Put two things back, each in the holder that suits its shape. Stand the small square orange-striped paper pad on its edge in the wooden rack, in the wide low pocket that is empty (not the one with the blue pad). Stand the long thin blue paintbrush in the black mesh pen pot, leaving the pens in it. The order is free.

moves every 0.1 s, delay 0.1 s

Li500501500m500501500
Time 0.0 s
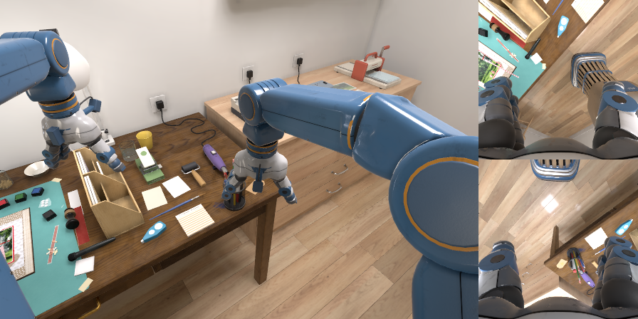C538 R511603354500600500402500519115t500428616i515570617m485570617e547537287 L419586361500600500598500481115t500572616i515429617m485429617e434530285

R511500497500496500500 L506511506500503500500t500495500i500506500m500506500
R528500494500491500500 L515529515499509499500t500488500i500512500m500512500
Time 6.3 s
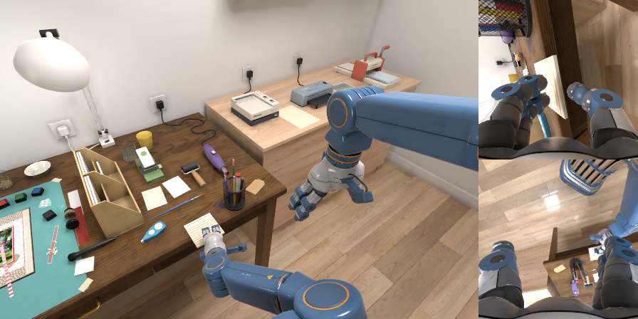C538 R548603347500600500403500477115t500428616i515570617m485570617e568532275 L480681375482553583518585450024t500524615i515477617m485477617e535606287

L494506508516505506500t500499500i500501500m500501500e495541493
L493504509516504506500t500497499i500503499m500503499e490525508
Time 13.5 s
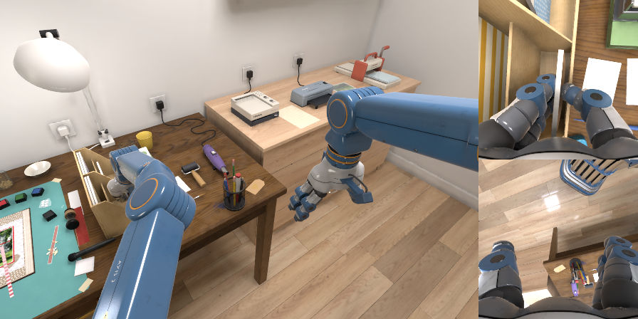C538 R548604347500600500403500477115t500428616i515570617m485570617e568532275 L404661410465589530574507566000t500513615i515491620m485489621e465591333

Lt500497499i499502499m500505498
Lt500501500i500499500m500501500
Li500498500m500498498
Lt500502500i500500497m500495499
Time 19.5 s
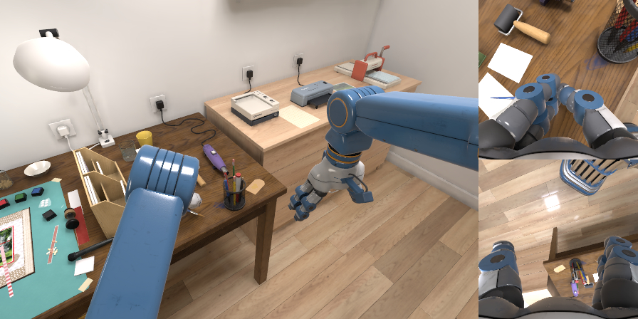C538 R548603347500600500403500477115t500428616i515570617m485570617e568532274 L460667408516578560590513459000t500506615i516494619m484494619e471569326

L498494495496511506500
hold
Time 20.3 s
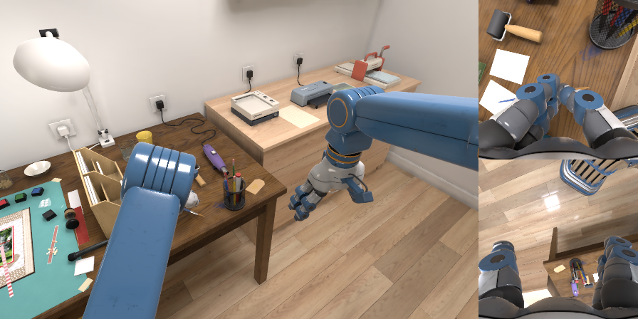C538 R548603347500600500403500477115t500428616i515570617m485570617e568532274 L459665407518582555584516448000t500507615i516493619m484493619e470567326

Lt500555499i499441497m500444497
Li500458494
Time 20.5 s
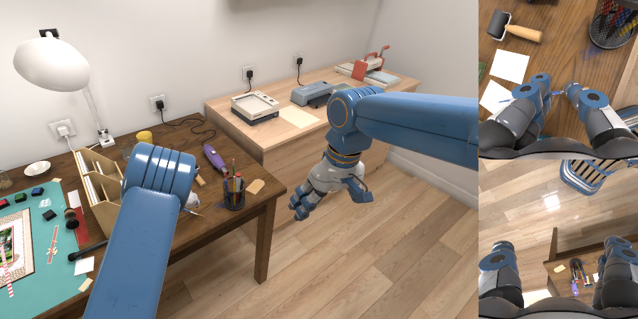C538 R548603347500600500403500477115t500428616i515570617m485570617e568532274 L459665407518582555584516448030t500526623i515475625m485473625e470567326

Lt500523494i500476493m500475493
Lt500514495i500490496
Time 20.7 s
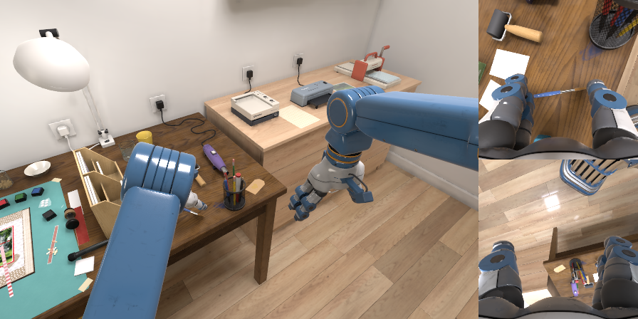C538 R548603347500600500403500477115t500428616i515570617m485570617e568532274 L459665407518582555584516448091t500558621i515443623m485446624e470567326

Li500492496m500491496
L500500500499502500500t500504498i500497497m500494496
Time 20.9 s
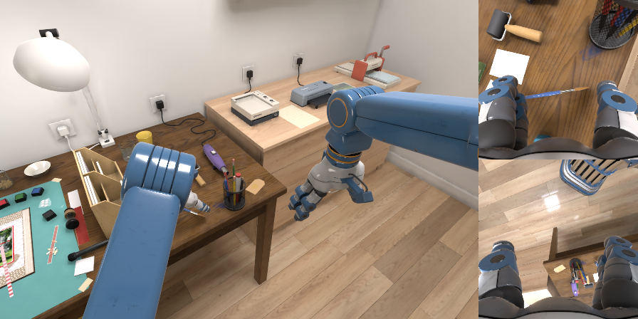C538 R548603347500600500403500477115t500428616i515570617m485570617e568532274 L459665407518582555584516448107t500566618i515435620m485438621e470567326

L500499500498507503500t500493499i500504498m500501496
L500499500498512506500t500489500i500510499m500506497
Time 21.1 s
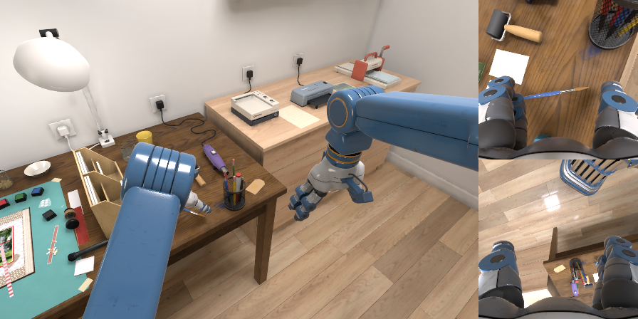C538 R548603347500600500403500477115t500428616i515570617m485570617e568532274 L459665407519582554583516446114t500570616i515432619m485436621e470567326

L501500499497515507500t500490499i500510499m500506497
L501500499496516507500t500491499i500510499m500504497
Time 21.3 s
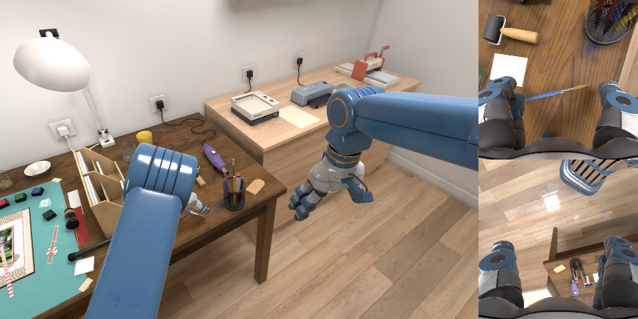C538 R548603347500600500403500477115t500428616i515570617m485570617e568532274 L459665407520584551577519439104t500565617i515437618m485439620e471568326

L500499500497516506500t500490499i500511499m500507498
L500500500497515506500t500489500i500512499m500509499
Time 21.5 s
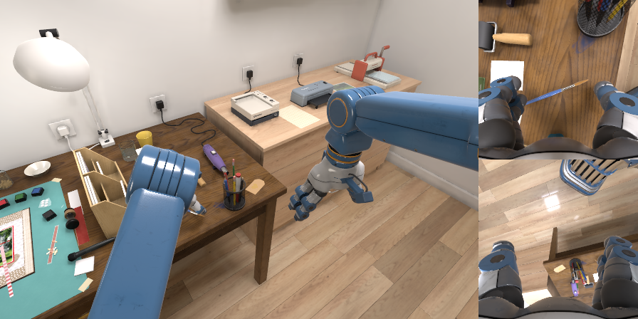C538 R548603347500600500403500477115t500428616i515570617m485570617e568532274 L459665407521586546568521429094t500559616i515443618m485442618e471569327

L500500499497515507500t500489498i500512497m500511499
L501499500497515507500t500488496i500513495m500512497
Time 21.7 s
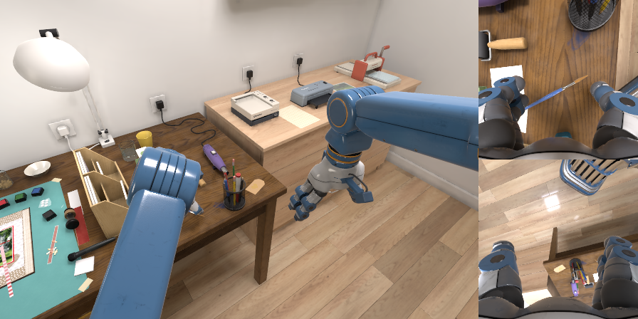C538 R548603347500600500403500477115t500428616i515570617m485570617e568532274 L459665407522588541558522421083t500553616i515449617m485447617e471571327

L501499500497515507500t500488494i500514493m500512495
L500499500497515507500t500488493i500513494m500513492
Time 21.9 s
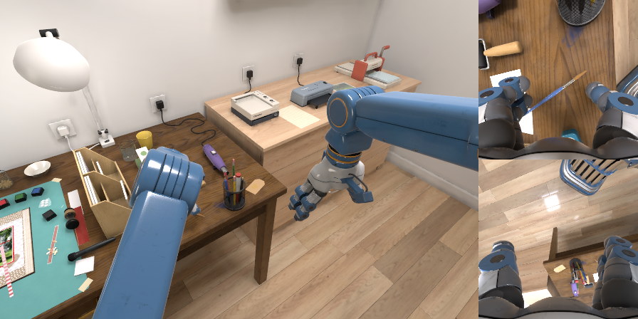C538 R548603347500600500403500477115t500428616i515570617m485570617e568532274 L459665407522591536547523415070t500547615i515456615m485453617e472573328

L500499500496516506500t500489495i500512496m500512494
L500500500496516506500t500489497i500511499m500512497
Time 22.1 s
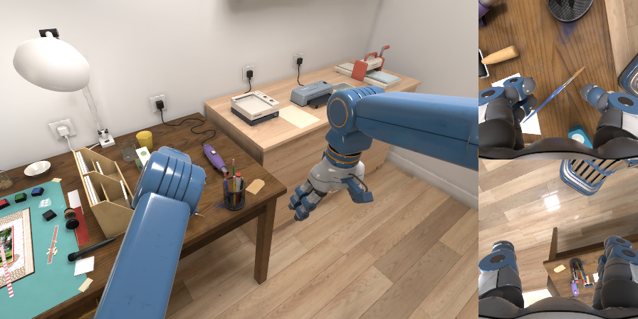C538 R548603347500600500403500477115t500428616i515570617m485570617e568532274 L459665407521593532535523409055t500540611i515464611m485460613e472574328

L500500500497515507500t500490499i500511500m500512499
L501500499497515507500t500493499i500505500m500511499
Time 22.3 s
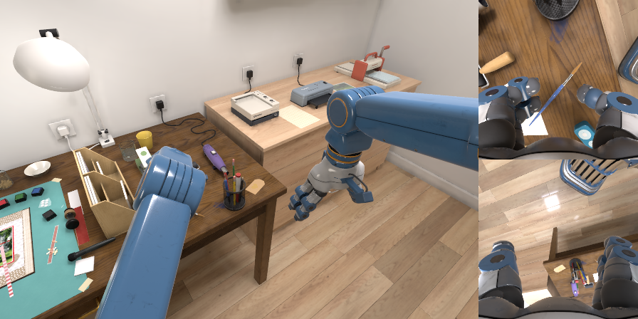C538 R548603347500600500403500477115t500428616i515570617m485570617e568532274 L460665407520594526522522405043t500534609i515470610m485467610e472576329

L501499499497515506500t500494499i500506499m500506499
L500499500497515506500t500494499m500506499e503511502
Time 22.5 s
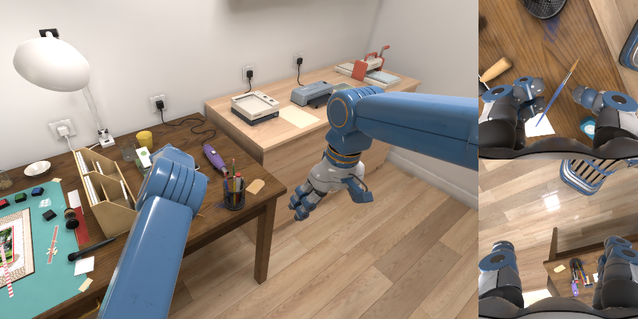C538 R548603347500600500403500477115t500428616i515570617m485570617e568532274 L460665407517596522509520403032t500529608i515475610m485473610e472578330

L501500500497515507500t500498499i500503499m500501499
L502500500497515507500t500498500i500501500m500502500
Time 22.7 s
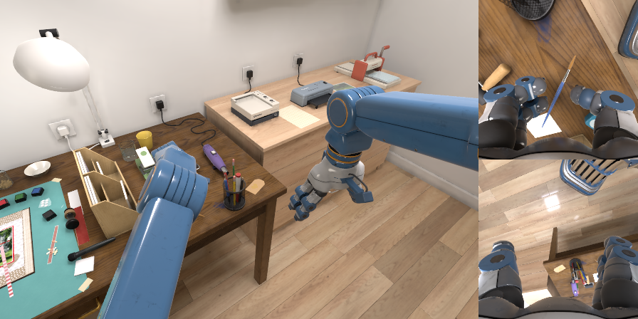C538 R548603347500600500403500477115t500428616i515570617m485570617e568532274 L460665407515597517497518402027t500526608i515477609m485476609e473580330

L500499500497515507500t500499500i500501500m500501500
L500499500497515507500t500497499i500502499m500502499
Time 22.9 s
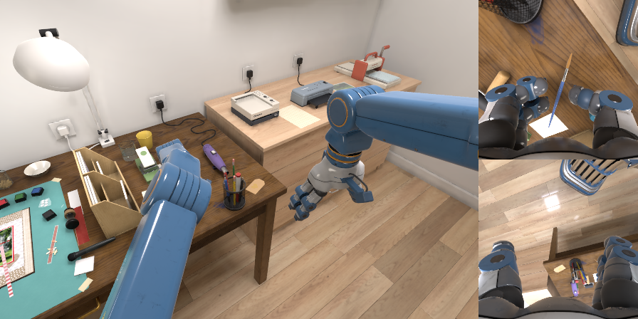C538 R548603347500600500403500477115t500428616i515570617m485570617e568532274 L460665407512598513484515402024t500525607i515478609m485477609e473583330

L501500500497516507500t500499500i500501500m500501500
L501500499497515506500t500498499i500502499m500502499
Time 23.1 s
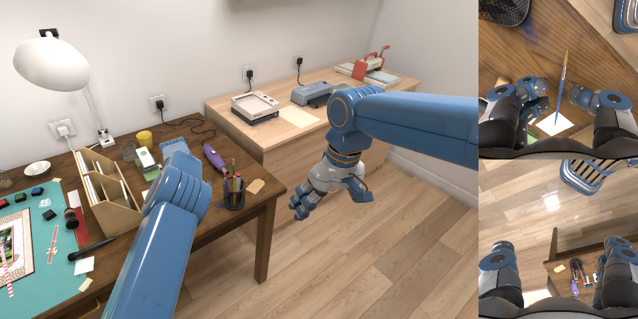C538 R548603347500600500403500477115t500428616i515570617m485570617e568532274 L460664407507599510472512405023t500524607i515479609m485478609e474585331

L500499499498508503500t500500501i500499501m500500501
L499500500499502501500
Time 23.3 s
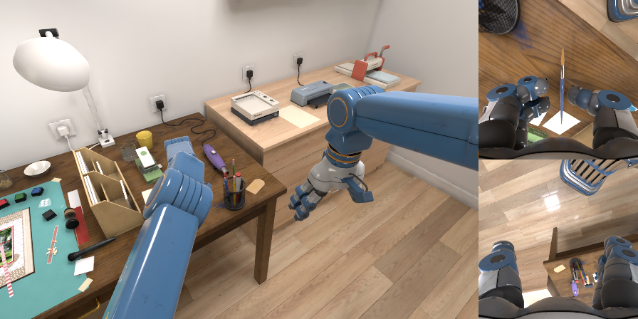C538 R548603347500600500403500477115t500428616i515570617m485570617e568532274 L460665407504600507460508409022t500523607i515479609m485478609e474586331

L500500500
hold
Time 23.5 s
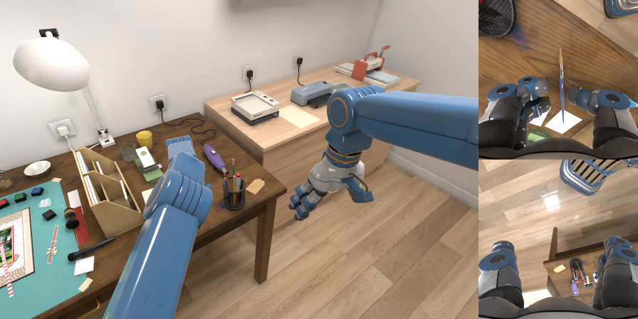C538 R548603347500600500403500477115t500428616i515570617m485570617e568532274 L460665407503600506458507409022t500523608i515479609m485478609e473587332

hold
hold
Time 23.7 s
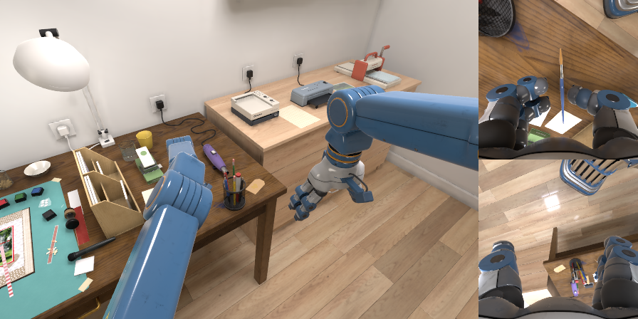C538 R548603347500600500403500477115t500428616i515570617m485570617e568532274 L460665407503600506458507409022t500523608i515478610m485478610e473587331

hold
L500499499
hold
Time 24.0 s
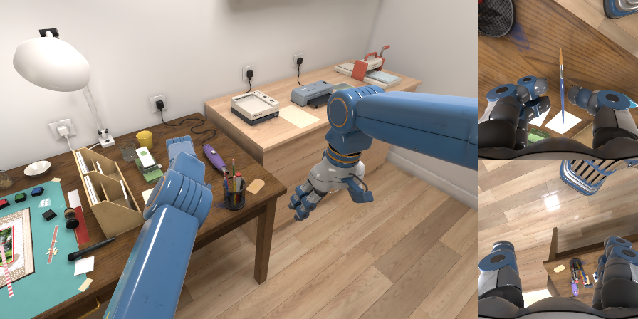C538 R548603347500600500403500477115t500428616i515570617m485570617e568532274 L460665407503600506458507409022t500523608i515478610m485478610e473587331

hold
hold
L499512500
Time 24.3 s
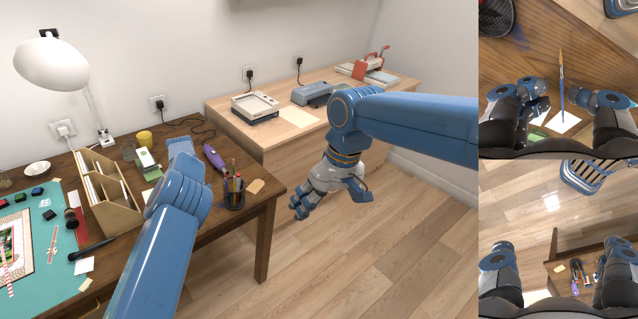C538 R548603347500600500403500477115t500428616i515570617m485570617e568532274 L460664407503600506458507409022t500523608i515478610m485478610e474587331

L499525499
L499529499
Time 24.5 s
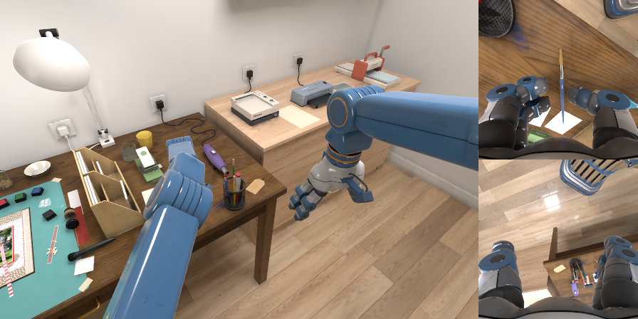C538 R548603347500600500403500477115t500428616i515570617m485570617e568532275 L460667407503600506458507409022t500523608i515478610m485478610e473588332

L500527500
L500519499
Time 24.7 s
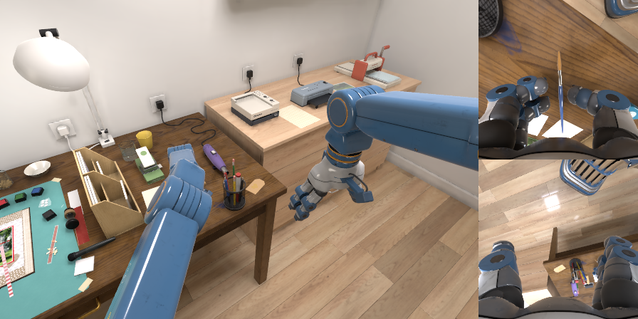C538 R548603347500600500403500477115t500428616i515570617m485570617e568532274 L460673407503600506458507409022t500523608i515478610m485478610e473592332

L500510499
L500507500500501500500
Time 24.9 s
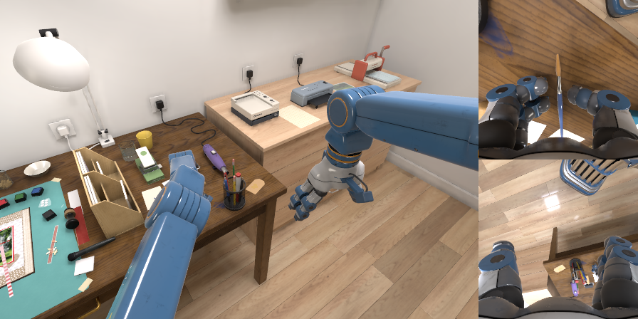C538 R548603347500600500403500477115t500428616i515570617m485570617e568532274 L460678407503600506459507409022t500523608i515478610m485478610e472596333

L500506500
hold
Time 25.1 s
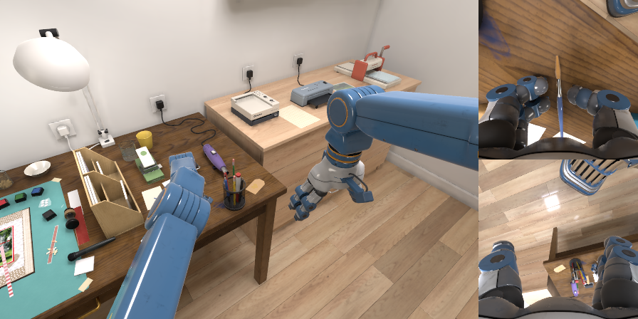C538 R548603347500600500403500477115t500428616i515570617m485570617e568532274 L460680407503600506458507410022t500523608i515478610m485478610e471597333

L500500500
hold
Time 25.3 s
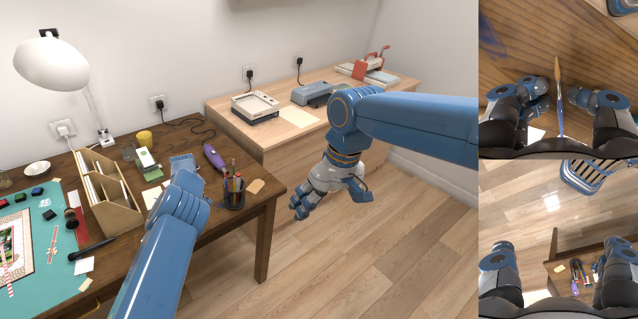C538 R548603347500600500403500477115t500428616i515570617m485570617e568532274 L460681407503600506458507410022t500523608i515478610m485478610e471598333

hold
Lt500497500i500503500m500503500
Lt500495500i500505500m500505500
Lt500495500i500506500m500505500
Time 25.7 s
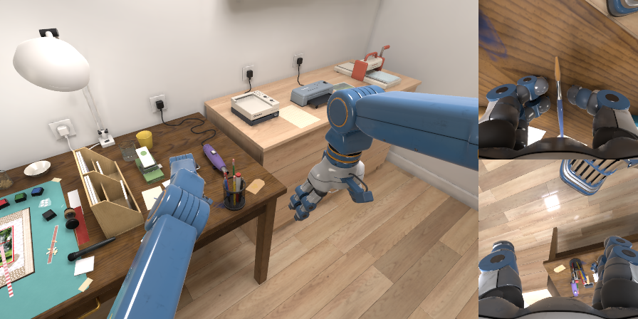C538 R548603347500600500403500477115t500428616i515570617m485570617e568532274 L460681407503600506458507410020t500522608i515479610m485479610e471598333

Lt500495500i500506500m500506500
Lt500495500i500506500m500506500
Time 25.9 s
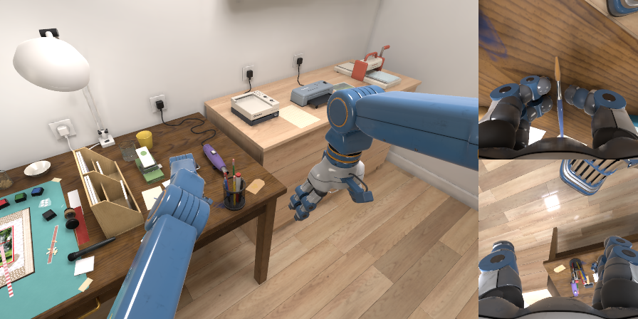C538 R548603347500600500403500477115t500428616i515570617m485570617e568532274 L460681407503600506458507410014t500519608i515482610m485482610e471598333

Lt500495500i500507502m500506501
Lt500495500i500507502m500507502
